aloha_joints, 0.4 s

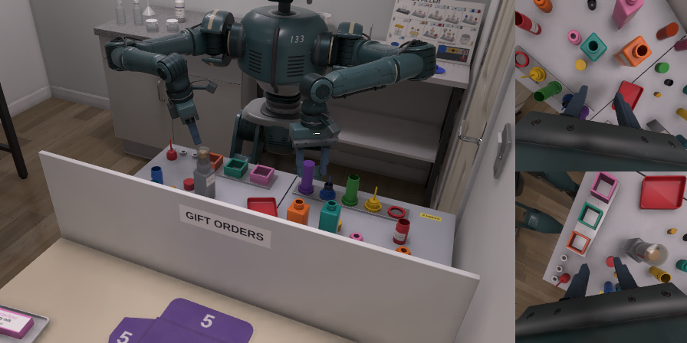R joints 88 47 -79 105 -77 93 -62, 425 -161 160, -12 20 -97, 86 52 0, 45. L joints 109 36 -106 93 -84 83 78, 522 181 167, 14 7 -99, 40 -91 0, 48. Torso joints 400. Base. Camera 1479 262 795, -81 -18 -56, -24 97 3
[1.901, 0.632, -1.852, 1.616, -1.464, 1.451, 1.366, 0.44, 1.539, 0.821, -1.380, 1.830, -1.337, 1.629, -1.082, 0.41, 0.400, 0.000, 0.000, 0.000]

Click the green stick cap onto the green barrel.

[1.836, 0.361, -1.820, 1.294, -1.548, 1.368, 1.125, 0.44, 1.507, 0.789, -1.366, 1.592, -1.310, 1.805, -1.791, 0.41, 0.400, 0.000, 0.000, 0.000]
